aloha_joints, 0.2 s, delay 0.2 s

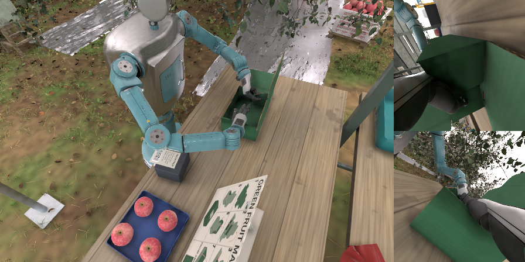R joints 69 33 -64 71 124 -60 -77, 555 -71 35, -1 46 -89, 1 89 46, 29, tips 54 105 74, 27 144 97, 4 153 102. L joints 41 41 -44 111 40 -34 -61, 593 130 55, 87 -1 -49, 1 100 -1, 0, tips 16 -38 124, 20 -50 125, 8 -49 125. Torso joints 211. Base. Camera 698 -720 810, -32 54 -78, 89 44 -6
[0.717, 0.724, -0.763, 1.941, 0.705, -0.594, -1.062, 0.00, 0.016, -0.038, 0.124, 0.020, -0.050, 0.125, 0.008, -0.049, 0.125, 1.196, 0.570, -1.112, 1.239, 2.158, -1.039, -1.349, 0.30, 0.054, 0.105, 0.074, 0.027, 0.144, 0.097, 0.004, 0.153, 0.102, 0.211, 0.000, 0.000, 0.000]

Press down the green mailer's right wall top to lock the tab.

[0.718, 0.724, -0.759, 1.948, 0.699, -0.597, -1.058, 0.00, 0.020, -0.071, 0.107, 0.019, -0.028, 0.113, 0.005, -0.040, 0.119, 1.196, 0.572, -1.102, 1.249, 2.139, -1.039, -1.331, 0.31, 0.056, 0.103, 0.074, 0.027, 0.144, 0.097, 0.004, 0.153, 0.102, 0.209, 0.000, 0.000, 0.000]
